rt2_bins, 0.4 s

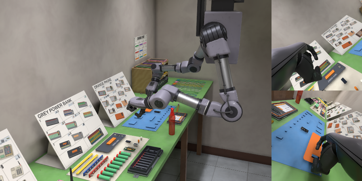R 436 -446 48, 0 1 -100, 33 94 1, 16, tips 15 25 108, 23 68 110, 5 44 74, -11 40 66, -27 37 60. L 428 230 203, 45 -21 -86, -79 36 -50, 10, tips 16 -29 108, 22 -64 110, 5 -43 74, -11 -40 66, -27 -37 59. Base. Camera 89 1575 758, 22 -93 -30, -97 -23 -2

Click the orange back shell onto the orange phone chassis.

0 136 120 119 128 128 128 212 128 128 128 128 128 128 128 128 128 128 128 128 128 128 128 128 128 128 128 128 128 227 128 128 128 128 128 128 128 128 128 128 128 128 128 128 128 128 128 128
